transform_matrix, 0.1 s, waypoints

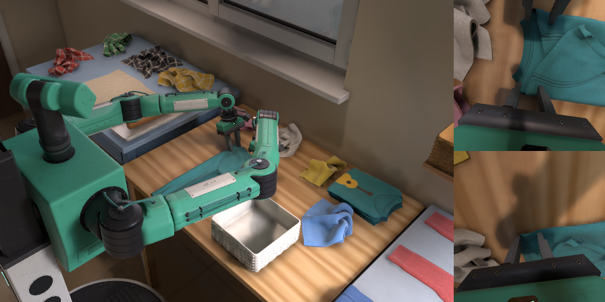R 751 -85 17, 0 9 -100, -100 -1 0, 34. L 747 58 18, 0 -23 -97, -100 0 0, 34. Base. Camera -238 -954 1114, 53 57 -62, 73 -68 0
right matrix: 0.008 -1.000 -0.003 0.751 -0.996 -0.008 0.086 -0.085 -0.086 0.003 -0.996 0.017; gripper: 0.034
left matrix: -0.002 -1.000 -0.003 0.747 -0.972 0.002 -0.233 0.058 0.233 0.002 -0.972 0.018; gripper: 0.034
base: 0.000 0.000 0.000

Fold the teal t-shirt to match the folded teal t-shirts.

right matrix: 0.008 -1.000 -0.004 0.751 -0.996 -0.008 0.086 -0.085 -0.086 0.003 -0.996 0.015
left matrix: 0.010 -1.000 -0.002 0.748 -0.973 -0.009 -0.232 0.057 0.232 0.005 -0.973 0.018
